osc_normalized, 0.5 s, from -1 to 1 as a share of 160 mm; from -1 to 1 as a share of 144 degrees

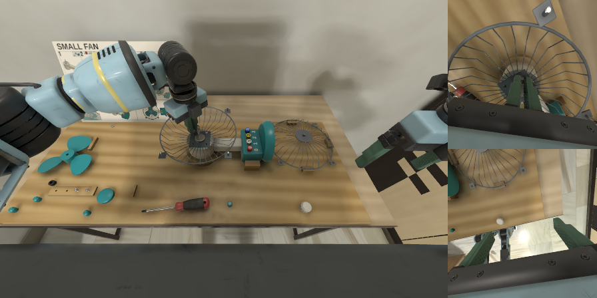R 374 -351 225, 1 0 -100, -2 -100 0, 110. L 560 103 128, 0 0 -100, 71 -70 0, 8. Base. Head 0 55. Camera 202 0 515, 58 0 -82, 0 -100 0

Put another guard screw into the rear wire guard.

[0.000, 0.000, 0.000, 0.000, 0.000, 0.000, -1.00, 0.000, -0.001, -0.079, 0.000, 0.000, 0.000, 1.00, 0.000, 0.000, 0.000, 0.000, 0.000]
